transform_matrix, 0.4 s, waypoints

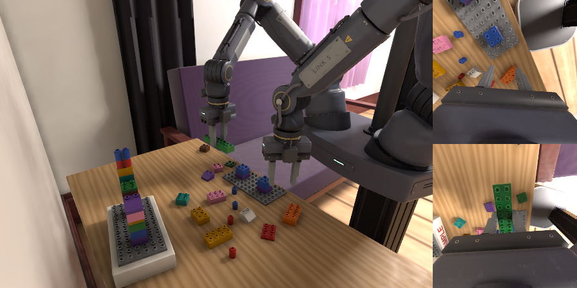R 475 -163 115, 1 0 -100, -95 -32 -1, 31. L 377 74 82, 0 0 -100, -95 31 0, 47. Base. Camera 721 558 455, -29 -86 -42, -95 32 -1
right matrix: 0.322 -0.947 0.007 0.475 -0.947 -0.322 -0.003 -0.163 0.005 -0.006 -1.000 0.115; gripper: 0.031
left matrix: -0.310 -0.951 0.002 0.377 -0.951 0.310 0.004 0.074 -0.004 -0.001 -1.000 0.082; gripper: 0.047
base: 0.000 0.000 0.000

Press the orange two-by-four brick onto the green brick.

right matrix: 0.325 -0.946 0.005 0.418 -0.946 -0.325 -0.001 -0.064 0.002 -0.004 -1.000 0.099; gripper: 0.021
left matrix: -0.709 -0.705 0.002 0.371 -0.705 0.709 0.000 0.123 -0.001 -0.001 -1.000 0.067; gripper: 0.050
